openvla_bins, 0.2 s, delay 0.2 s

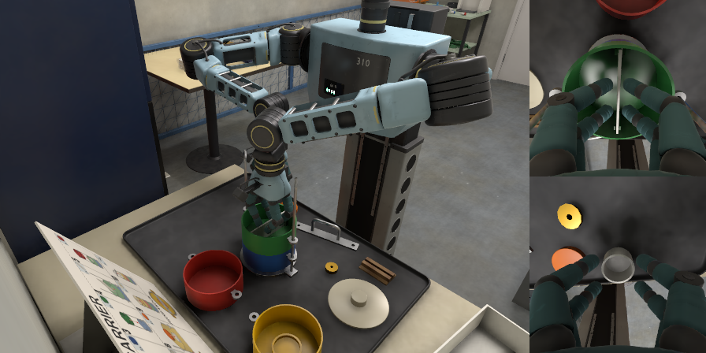R 16 19 1026, 0 84 55, -62 -43 66, 40, tips 19 -28 131, 19 28 131, -19 29 131, -19 -28 131. L 11 97 805, 1 83 56, -70 -39 60, 10, tips 19 13 131, 19 -13 130, -19 -14 131, -19 13 131. Base. Camera 629, 0 -84 -55

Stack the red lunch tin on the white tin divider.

128 128 128 128 128 128 94 128 128 128 128 128 128 128 128 128 128 128 128 128 100 110 128 128 128 32 128 128 128 128 128 128 128 127 128 128 128 128 128 128 128
